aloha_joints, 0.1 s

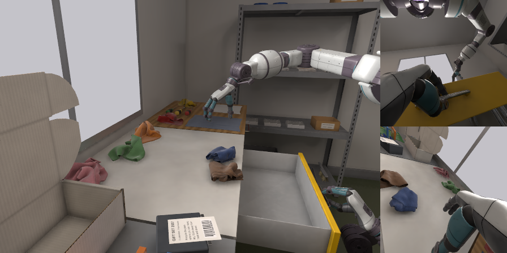R joints 139 63 -114 106 90 -43 9, 763 -280 941, 0 0 -100, 82 57 0, 100, tips 21 -2 154, 30 118 155, 6 118 155. L joints 5 37 -55 119 -139 -54 141, 312 -25 717, 84 -49 -23, -27 -1 -96, 0, tips 21 -44 152, 29 -67 153, 6 -63 151. Torso joints 374. Base. Camera 644 896 1273, 21 -93 -31, -97 -23 1
[0.080, 0.639, -0.956, 2.068, -2.427, -0.946, 2.460, 0.00, 0.021, -0.044, 0.152, 0.029, -0.067, 0.153, 0.006, -0.063, 0.151, 2.431, 1.093, -1.992, 1.844, 1.570, -0.750, 0.158, 0.84, 0.021, -0.002, 0.154, 0.030, 0.118, 0.155, 0.006, 0.118, 0.155, 0.374, 0.000, 0.000, 0.000]

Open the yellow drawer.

[0.078, 0.642, -0.955, 2.073, -2.427, -0.942, 2.456, 0.00, 0.022, -0.050, 0.151, 0.029, -0.063, 0.152, 0.006, -0.063, 0.151, 2.432, 1.094, -1.992, 1.845, 1.569, -0.750, 0.159, 0.84, 0.021, -0.002, 0.154, 0.030, 0.118, 0.155, 0.006, 0.119, 0.155, 0.374, 0.000, 0.000, 0.000]
